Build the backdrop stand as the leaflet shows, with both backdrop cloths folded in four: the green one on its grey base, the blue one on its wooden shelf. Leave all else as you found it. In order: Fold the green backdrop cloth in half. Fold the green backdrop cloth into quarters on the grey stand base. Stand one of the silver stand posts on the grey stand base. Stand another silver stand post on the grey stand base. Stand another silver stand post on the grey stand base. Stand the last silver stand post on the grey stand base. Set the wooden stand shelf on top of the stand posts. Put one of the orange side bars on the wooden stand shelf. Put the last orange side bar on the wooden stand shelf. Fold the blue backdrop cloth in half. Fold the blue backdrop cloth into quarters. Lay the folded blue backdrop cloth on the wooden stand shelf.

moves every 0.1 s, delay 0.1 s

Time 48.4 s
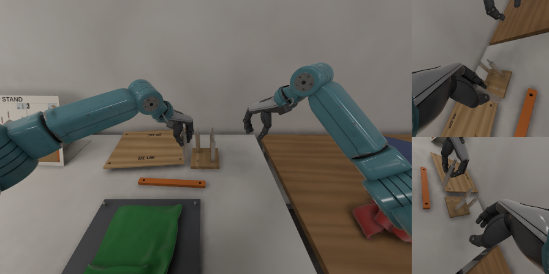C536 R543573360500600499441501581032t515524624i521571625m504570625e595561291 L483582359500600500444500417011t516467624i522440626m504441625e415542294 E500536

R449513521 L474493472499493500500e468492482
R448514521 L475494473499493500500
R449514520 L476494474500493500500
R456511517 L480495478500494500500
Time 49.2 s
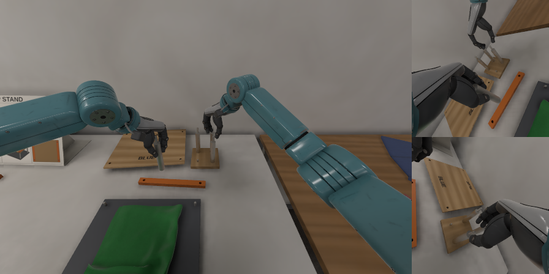C536 R510582373500600500441500581032t515524624i521571625m504570625e564556299 L466578341500600500459500409011t516467624i522440626m504441625e394539281 E500536

R500500500
R500501500
R500509500
R500519501
R500529501
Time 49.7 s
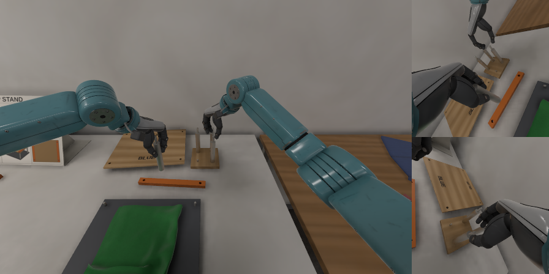C536 R510583373500600500441500581032t515524624i521571625m504570625e564557298 L466578341500600500459500409011t516467624i522440626m504441625e394539281 E500536

R500535500
R500534499
R500528500
R500516500
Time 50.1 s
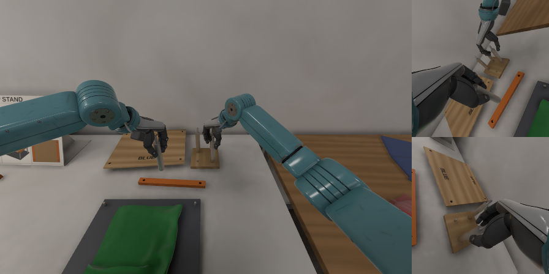C536 R510597373500600500441500581032t515524624i521571625m504570625e565564296 L466578341500600499459500409011t516467624i522440626m504441625e394539281 E500536

hold
hold
hold
Rt500505500i500496500m500495500
hold
